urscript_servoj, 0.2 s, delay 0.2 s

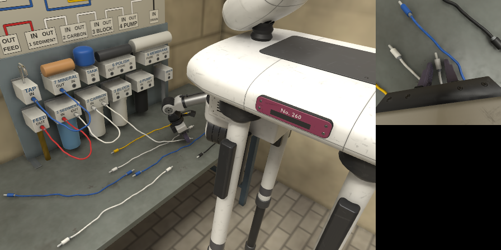R joints 76 88 -110 113 71 -95 160, 600 -234 15, -21 -36 -91, -87 50 0, 28. Torso joints 620. Base. Camera -154 637 855, 54 -63 -55, -74 -67 3
servoj([1.3268, 1.5349, -1.9274, 1.9721, 1.2400, -1.6589, 2.7870])
rq_move(189)
set_torso([0.620])
set_base([0.000, 0.000, 0.0000])

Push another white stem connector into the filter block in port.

servoj([1.3256, 1.5324, -1.9309, 1.9692, 1.2372, -1.6563, 2.7868])
rq_move(254)
set_base([0.000, 0.000, -0.0001])
